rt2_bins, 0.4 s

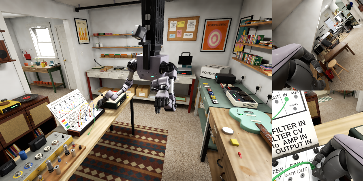R 399 -500 901, 68 7 -73, -14 -96 -22, 0, tips 12 37 124, 21 54 126, 5 45 63, -12 43 56, -28 40 51. L 566 393 1255, 43 21 -88, -84 -26 -47, 7, tips 15 -31 124, 22 -62 125, 5 -43 74, -11 -40 66, -27 -37 59. Base. Camera 1177 719 1678, -72 -58 -38, -62 79 -3

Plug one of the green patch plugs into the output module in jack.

0 128 128 126 128 128 128 255 128 129 127 128 127 127 128 128 128 128 128 128 128 128 128 128 128 128 128 128 128 237 128 128 128 128 128 128 128 128 128 128 128 128 128 128 128 128 128 128
